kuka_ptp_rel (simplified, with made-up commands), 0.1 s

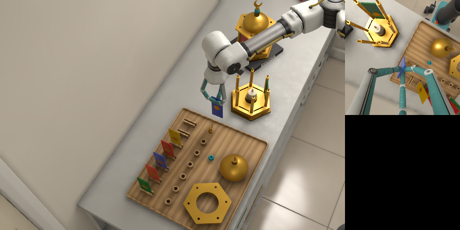R joints 90 55 -101 105 86 -80 -31, 570 -300 1024, 0 -1 -100, 14 99 -1, 0, tips 0 -9 199, 5 3 199, -4 3 199. Torso joints 504. Base. Camera 268 535 2274, 28 -48 -83, -91 -40 -8

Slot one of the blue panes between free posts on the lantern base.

PTP_REL {A1 -0.24, A2 2.80, A3 -0.22, A4 2.25, A5 -0.81, A6 0.04, A7 0.05}
GRIP(2.5)
